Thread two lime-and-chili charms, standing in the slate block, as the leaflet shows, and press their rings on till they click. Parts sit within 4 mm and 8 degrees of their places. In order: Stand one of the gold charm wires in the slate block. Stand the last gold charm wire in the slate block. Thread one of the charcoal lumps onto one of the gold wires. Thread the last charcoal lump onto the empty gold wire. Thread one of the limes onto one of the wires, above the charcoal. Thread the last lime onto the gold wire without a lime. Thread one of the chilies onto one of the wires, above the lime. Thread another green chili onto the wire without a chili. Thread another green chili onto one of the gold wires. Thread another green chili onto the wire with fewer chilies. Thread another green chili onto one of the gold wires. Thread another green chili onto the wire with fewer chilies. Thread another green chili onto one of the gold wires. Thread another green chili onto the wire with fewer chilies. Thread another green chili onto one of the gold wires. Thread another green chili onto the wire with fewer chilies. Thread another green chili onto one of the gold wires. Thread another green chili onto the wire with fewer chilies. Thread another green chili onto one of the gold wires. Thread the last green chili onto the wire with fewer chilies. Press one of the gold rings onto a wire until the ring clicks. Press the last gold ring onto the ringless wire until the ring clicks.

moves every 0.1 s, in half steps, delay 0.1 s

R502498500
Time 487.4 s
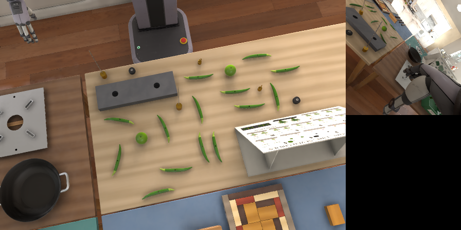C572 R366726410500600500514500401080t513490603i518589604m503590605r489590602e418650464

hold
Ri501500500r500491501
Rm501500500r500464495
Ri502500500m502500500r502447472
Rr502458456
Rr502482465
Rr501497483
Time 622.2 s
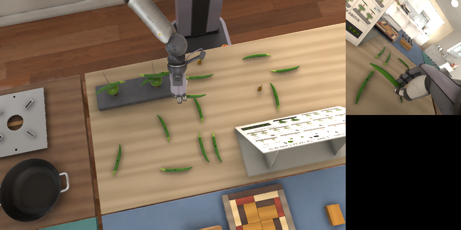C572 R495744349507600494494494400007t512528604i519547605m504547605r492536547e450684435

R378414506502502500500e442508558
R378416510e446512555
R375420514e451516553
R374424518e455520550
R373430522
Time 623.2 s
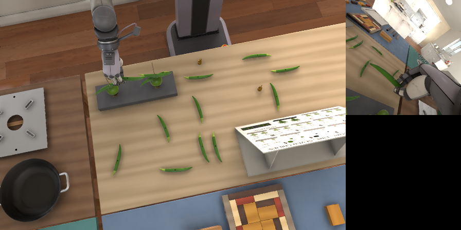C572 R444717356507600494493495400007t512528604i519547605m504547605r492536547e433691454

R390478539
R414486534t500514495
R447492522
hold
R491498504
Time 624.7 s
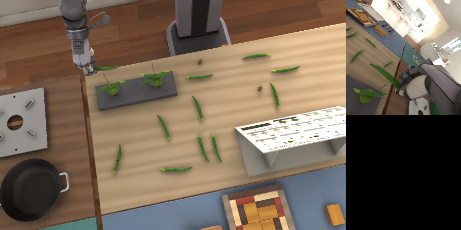C572 R427715362507600494494495400006t512528604i519547605m504547606r492536547e430695459

R502516500500492500500
R504516501
R504516503
R504516503500498500500
R502516502
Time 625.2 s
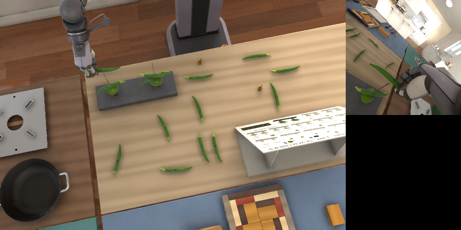C572 R427718362508600495498495400006t512528604i519547605m504547606r492536547e430696459

R502522500
R502530500
R502546500
R502562500
R502580500
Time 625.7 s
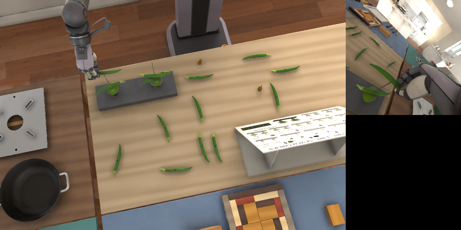C572 R427726362508600495499495400006t512528604i519547605m504547606r492536547e429699460

R502592500
R502592502
R502584502
R502564502
R502546500
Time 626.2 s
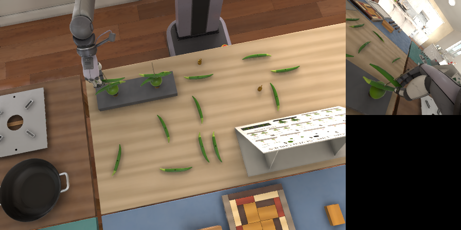C572 R427743362508600495498495400006t512528604i519547605m504547606r492536547e428704462

R502526500
hold
hold
hold
hold
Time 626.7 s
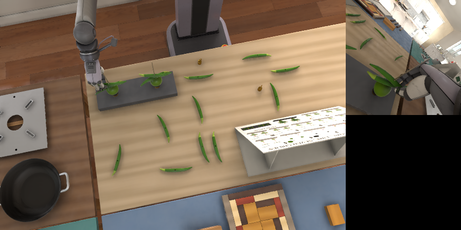C572 R427746362508600494499495400006t512528604i519547605m504547606r492536547e428705462

Rt500507498i500497499m500496498
R502496500t499500500i500499500m500499500
Rt500499500i500502500m500502500
R504494501t500498500i500503500m500503500
Rt500497500i500504500m500504500
Rt500496500i500505500m500506500r500499502
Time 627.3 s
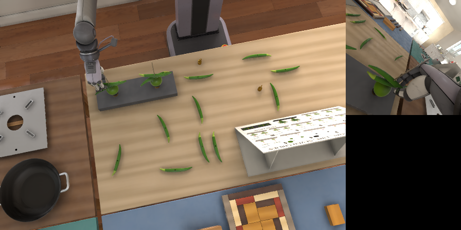C572 R427746362508600495499495400012t512525605i520550605m505550606r492536547e428705462

Rt501498500i500504500r500499504
Rt501500500i500503500r500498505
Rm501501499r500499505
Ri500501500r500500504
R500496500t500497500i500504500m500504500r500500503
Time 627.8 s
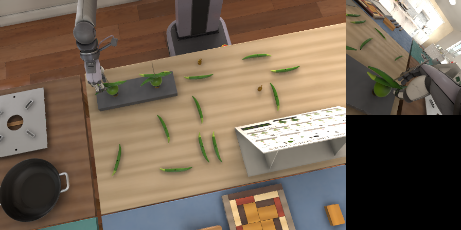C572 R427746362508600495499495400019t512523605i520555605m505555605r492534553e428705462

R498478500t500492500i500508500m500508500
R497458495500502500500
R492434478500508500500
R488422457500518500500
R498424428500530500500e543428429
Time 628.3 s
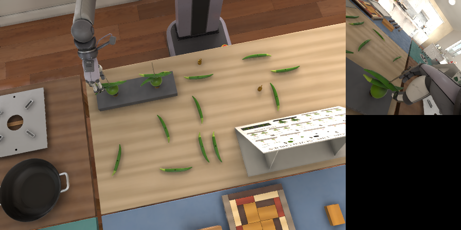C572 R426740360508600494496495400034t512516605i520562605m505563605r492534555e429700459

R514436407500542502500e560424412
R545462397500552502500e575432401
R572488396500562502500e587442399
R594516407500568502500e595456403
R607538421498574502500
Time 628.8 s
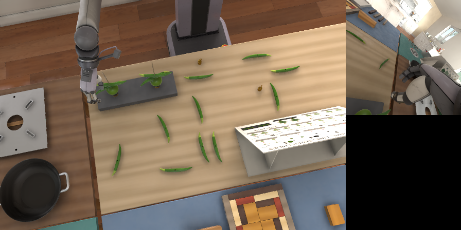C572 R432731342506600493465496406035t512516605i520563605m505563605r492534555e444687440

R616554438498576502500
R620564452498574502500
R621570467498572502500
R620576479498568502500
R618580491498560502500
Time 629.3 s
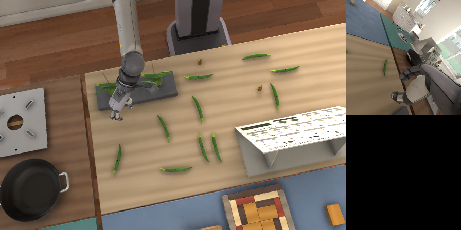C572 R454742331501600492425495434035t512516605i520563605m505563605r492534555e466686423

R616584499498548500500
R607590505500532500500
R596592509e562552474
R574584509
R551570508
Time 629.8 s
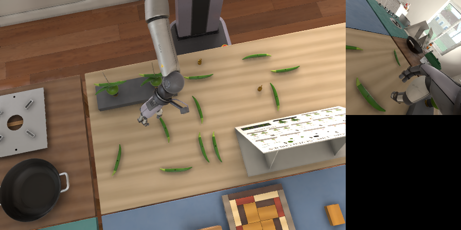C572 R475760330498600492410495456035t512516605i520563605m505563605r492534555e482695416

R529546506
hold
R507508504
hold
hold
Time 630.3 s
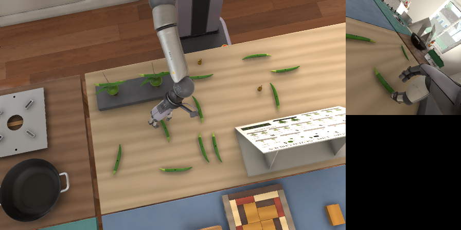C572 R480768331498600492410495457035t512516605i520563605m505563605r492534555e485698415

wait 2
R501506504t500506500i500496500m500495500
R503518505
R503532505t500506500i500496500m500495500
R503540505t500505500i500496500m500495500
R503538505t500504500i500496500m500495500
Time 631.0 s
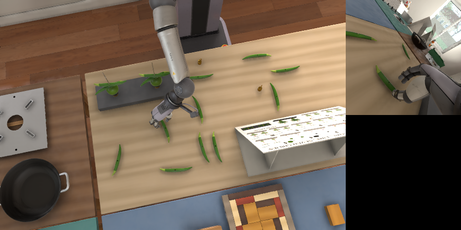C572 R480771331498600492410495457024t512522605i520558605m505558605r492534555e486701414

R501528504t500504500i500496500m500495500
R502516502t500504500i500496500m500495500
Rt500505500i500495500m500495500
Rt500505500i500495500m500495500
Rt500505500i500495500m500495500
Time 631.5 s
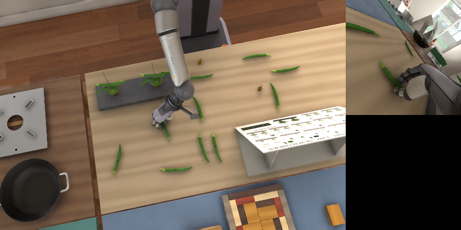C572 R480776332499600492410495457010t513528605i520551605m505549605r492534555e486703414

Rt500501500i500498500m500499500
Rt501507498i499498499m500498498
Rt501512496i499496498m500495497r500500498
Rt502516494i499494498m499493497
Ri499494498r500500497
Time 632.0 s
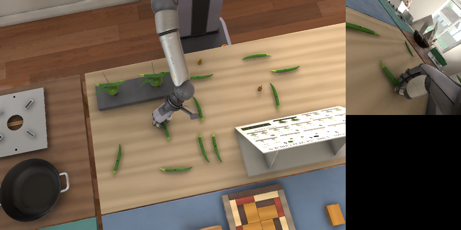C572 R480776332499600492410495456007t513530605i520550605m506549605r492534554e486703414

Rt501514495i499493498m499493497
R500496502i499492497r500500498
R495478503r500500498
R487456506498498502500
R468424508498486502500m500492496r500500498e447434520
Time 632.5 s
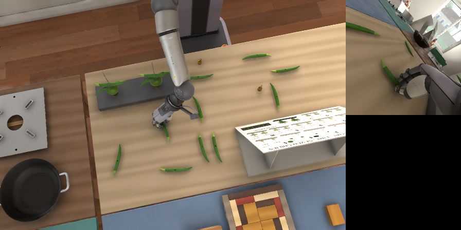C572 R480775332498600492410495456006t513530604i520550605m505549605r492534551e485701414

R448402514500472500500e420414535
R433386519500456500500r500501498e394406552
R424382526500444500500
R420380531500432500500
R420382535500424500500
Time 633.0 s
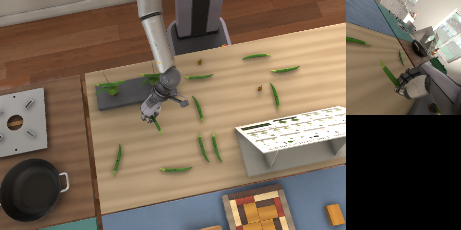C572 R468755334500600491423494436006t513530604i520549605m505548605r492535548e466684424

R420382541500420500500m500493497r500501499
R425384548500416500500e377498604
R431386560500416502500e388518604
R435390569500416502500e401536599
R433398580500418502500e415550589
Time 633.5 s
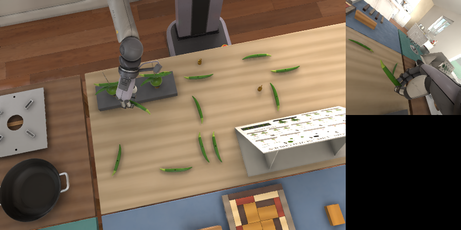C572 R452731344505600493473495404006t513530604i520549605m506548605r492536547e443682444

R426408583500420500500e434552575
R411424580500428500500
R400440570500436500500
R406458553502452500500
R421472537502466502500
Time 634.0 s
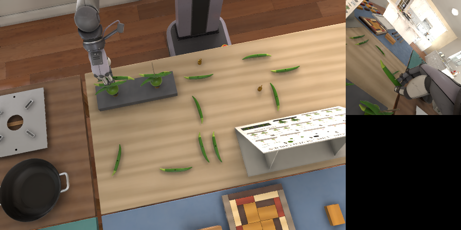C572 R436717358508600495516494401006t513530604i520549605m506548605r492536547e433690455

R449484522502480502500
hold
R491496504500496500500
hold
hold
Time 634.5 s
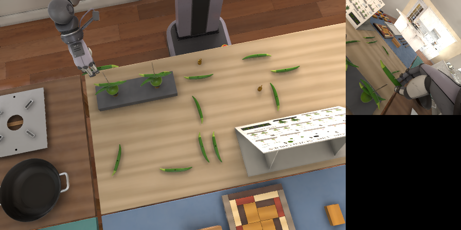C572 R428714361508600496528494404006t513530604i520549605m506548605r492536547e434690454

hold
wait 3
R502504502500502502500
R502512502500506502500
R501518504
R501520504500506502500
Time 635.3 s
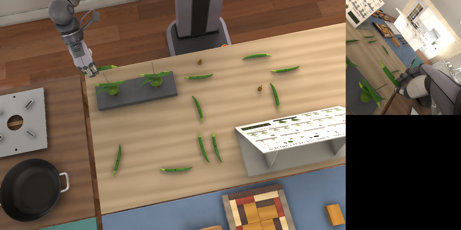C572 R427716361507600496525495403006t513530604i520549605m506548605r492536547e433691455

R502518502
R502516500
R502516500
R502516500
R502520502
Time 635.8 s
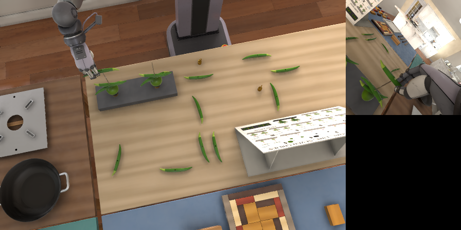C572 R427720361506600496524495403006t513530604i520549605m506548605r492536547e432693456

R502526502
R502540502
R502554502
R502570500
R502580500
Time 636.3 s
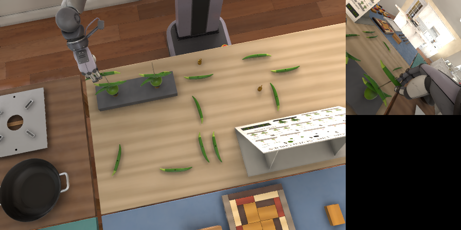C572 R427730361506600496524495403006t513530604i520549605m506548605r492536547e430696457

R502582500
R502572502500500500500
R502556502
R502540502
hold
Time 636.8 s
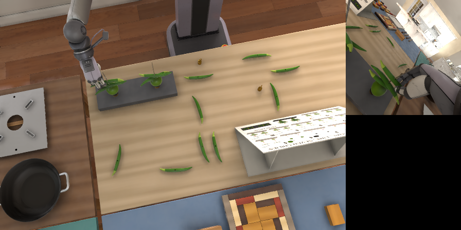C572 R427742362506600496524495403006t513530604i520549605m506548605r492536547e429700458

R502510500
hold
hold
hold
Rt502510496i499495498m499494497
R502494502t501504499i500498499m500498499
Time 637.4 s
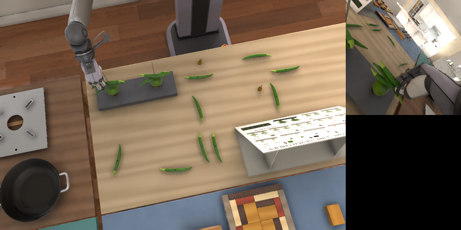C572 R427743361506600496524495403006t513530604i520549605m505548605r492536547e429701458

Rt500499500i500501500m500501500
Rt500498500i500502500m500503500
Rt500497500i500503500m500503500
Rt500497500i500504500m500504500
Rt500496500i500504500m500504500r500499504
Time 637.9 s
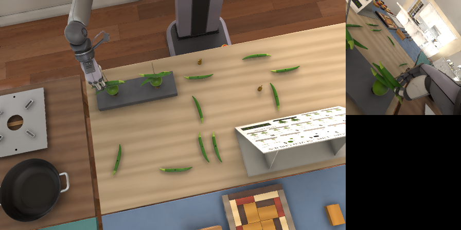C572 R427743362506600496524495403014t513526605i520553605m505552605r492536547e429701458

Ri500502500r500498505
Rm500502500r500498505
Rr500499504
R502496500t500496500i500504500m500504500r500500503
R504478501t500492500i500508500m500508500
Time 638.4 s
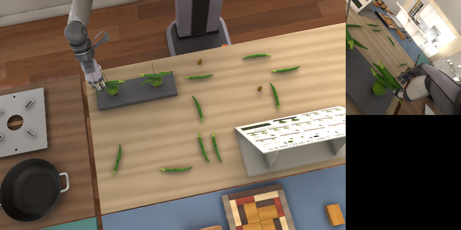C572 R427743362506600496524495403023t512521605i520557605m505557605r492533554e429701458

R508454502
R526430503r500500501
R549416508
R579410512500506500500
R604412512500512500500
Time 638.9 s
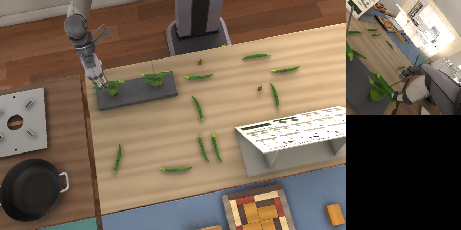C572 R435729362506600496523495403035t512516605i520563605m505563605r492534556e429698459

R620422510500526500500e502482502
R629434499500538500500e509474487
R630456481500548500500
R628480462500556498500
R622514443498564498500
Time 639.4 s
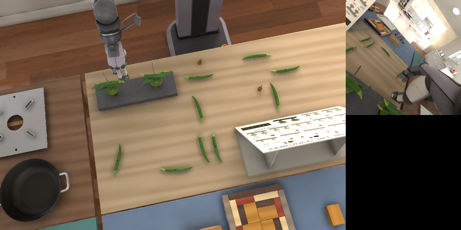C572 R457719361505600495499495400035t512516605i520563605m505563605r492534556e432691456

R612542428498570498500
R602568427498574500500
R599584432498576500500
R600594447496578499500
R605598462496578499500
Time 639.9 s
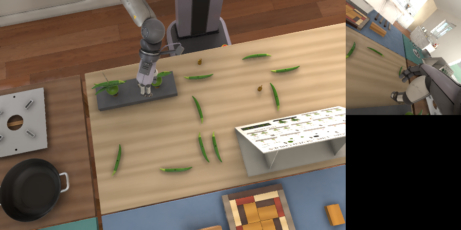C572 R477732348502600494451496413035t512516605i520563605m505563605r492534556e451678437

R610596481496576499500
R615594496496572499500
R617592509496568499500
R617592519498564500500
R611592526498556500500e618560450
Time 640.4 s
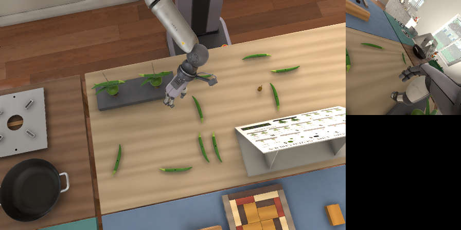C572 R501752346499600492414495449035t512516605i520563605m505563605r492534556e478681421

R602592529498546500500e604566461
R582584527498530500500
R559570520500518500500
R534546513
R517524507
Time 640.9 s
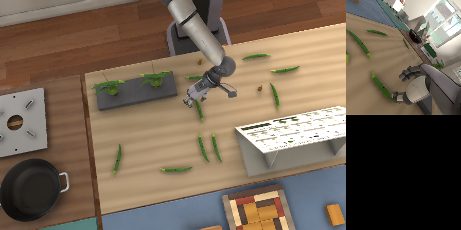C572 R514766350497600492406495465035t512516605i520563605m505563605r492534556e494692415

hold
hold
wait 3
R499508504498500500500t500506500i500496500m500495500
R499520504
R499534506t500505500i500496500m500495500
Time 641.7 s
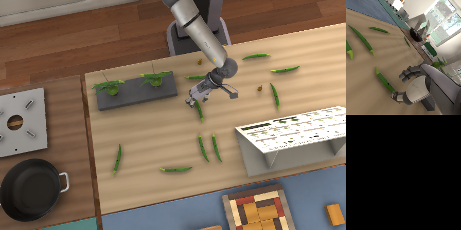C572 R515769350497600492406495466027t512520605i520560605m505560605r492534556e495693415

R501540504t500505500i500496500m500495500
R501536504t500504500i500496500m500495500
R502528502t500504500i500496500m500495500
R502516502t500504500i500496500m500495500
Rt500504500i500496500m500495500
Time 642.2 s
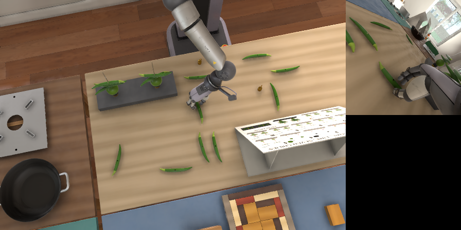C572 R514776351497600492406495466015t513526605i520554605m505552605r492534556e496696414

Rt500505500i500496500m500495500
Rt500505500i500496500m500495500
Rt500502500i500496501m500499500
Rt500504499i499500500m500498499
Rt500509497i499498499m499496498r500500499
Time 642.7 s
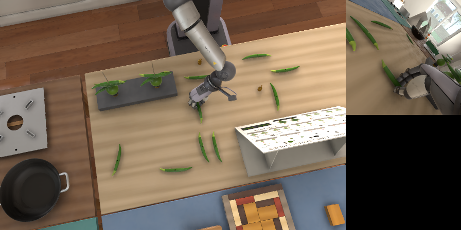C572 R515776351498600491406495466009t513528605i520550606m506549606r492534556e496696414

Rt501515495i499495498m499493497r500500497
Rt501515494i499493497m499492496
Rt501515495r500500497
R500496500
R496480499r500500498
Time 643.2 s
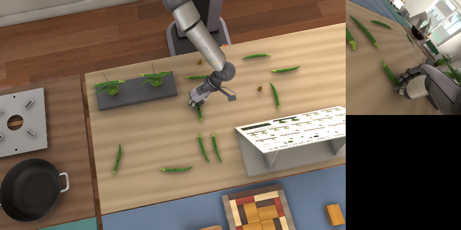C572 R515776351498600491406495466006t513530604i520550605m505548605r492534552e496697414

R490456498500496500500r500500498e476476506
R476424497500484500500
R460398496500468500500r500500498
R446382495500450500500
R437376498500436500500e386414551
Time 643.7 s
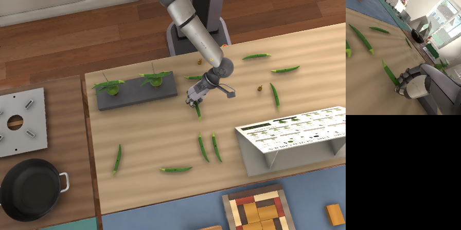C572 R510764350498600491410495457006t513530605i520550605m505548605r492534549e487686417

R434380503500426500500r500501499e371426564
R435384509500422500500e365444575
R438390516500418500500
R438394524500418500500
R440398535500416500500r500501499
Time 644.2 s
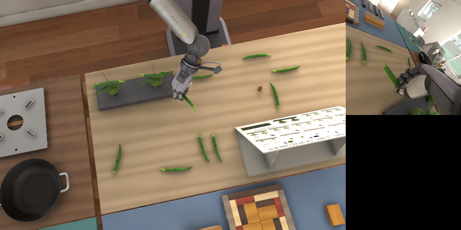C572 R497742350503600492442495418006t513530605i520550605m505548605r492535548e461675432

R440402545500416500500
R436408557498416500500
R428414565498418500500
R417424567498422500500
R410434564500428500500
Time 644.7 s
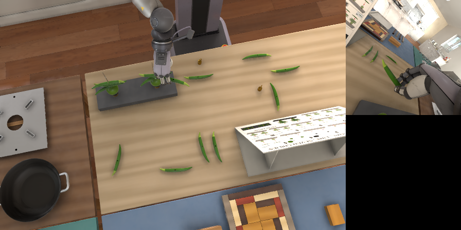C572 R482722361508600495500495400006t513530605i520550605m505548605r492536547e438682451

R416450553500444500500
R427464539502458500500e465562534
R453478523
R475490511502488502500
hold
